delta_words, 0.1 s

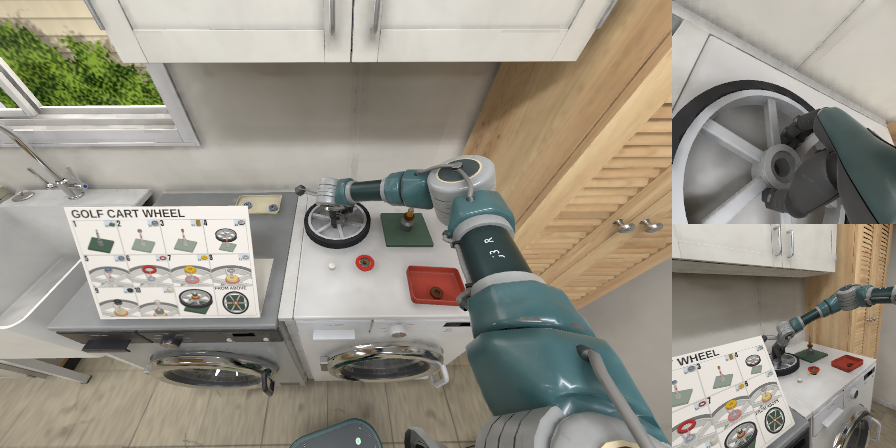R 6 564 587, 1 100 1, 33 -1 94, 51, tips 16 15 125, 23 79 125, 7 82 125, -10 42 56, -22 42 51. Base. Camera 1452, 0 71 70, 100 0 0

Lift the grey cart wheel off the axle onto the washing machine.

R down 13 near 1 tipaway 0 close 14t501522496i501490499m499489498r500501500l501500500 B500500500
